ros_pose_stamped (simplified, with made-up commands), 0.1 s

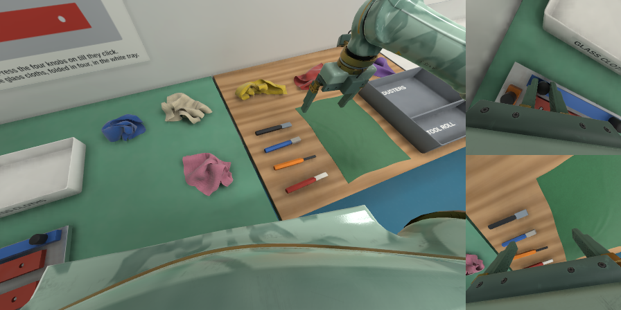R 457 -340 942, 0 0 -100, 0 -100 0, 110. L 207 646 847, 31 15 -94, 43 -90 0, 23. Base. Head -10 62. Camera 159 -11 1282, 46 -8 -88, -17 -99 0
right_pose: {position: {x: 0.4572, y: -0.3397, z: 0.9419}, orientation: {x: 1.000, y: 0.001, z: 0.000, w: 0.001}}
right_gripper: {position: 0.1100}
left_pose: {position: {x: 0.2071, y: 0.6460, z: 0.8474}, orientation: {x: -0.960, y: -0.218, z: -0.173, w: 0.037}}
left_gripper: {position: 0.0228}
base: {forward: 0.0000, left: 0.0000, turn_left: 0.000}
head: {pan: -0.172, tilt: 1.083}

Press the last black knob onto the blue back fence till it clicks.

right_pose: {position: {x: 0.4571, y: -0.3398, z: 0.9418}, orientation: {x: 1.000, y: 0.000, z: 0.000, w: 0.001}}
left_pose: {position: {x: 0.2074, y: 0.6460, z: 0.8471}, orientation: {x: -0.960, y: -0.218, z: -0.172, w: 0.037}}
left_gripper: {position: 0.0003}
